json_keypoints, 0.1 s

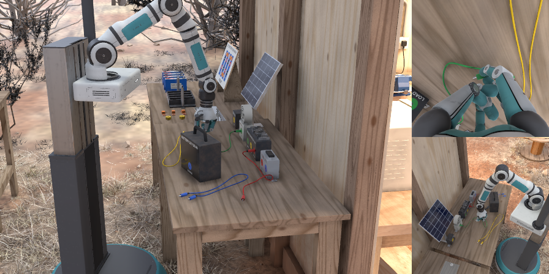R 464 191 64, -7 -7 -100, -38 92 -4, 33, tips 0 32 90, 12 -7 147, 6 12 147, -16 22 108, 18 6 106. Base. Camera 848 -2126 897, -15 93 -33, 99 16 -1
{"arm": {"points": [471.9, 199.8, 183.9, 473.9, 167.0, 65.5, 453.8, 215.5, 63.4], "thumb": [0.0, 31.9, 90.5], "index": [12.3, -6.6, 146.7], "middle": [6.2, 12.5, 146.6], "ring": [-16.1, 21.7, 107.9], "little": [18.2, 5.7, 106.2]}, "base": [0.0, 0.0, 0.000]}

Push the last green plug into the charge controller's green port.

{"arm": {"points": [497.6, 206.4, 172.8, 500.9, 183.8, 53.6, 477.5, 212.6, 53.2], "thumb": [0.0, 27.9, 100.7], "index": [7.1, 6.5, 141.5], "middle": [8.8, -2.1, 140.3], "ring": [-16.1, 21.8, 107.9], "little": [23.4, 7.9, 91.2]}}
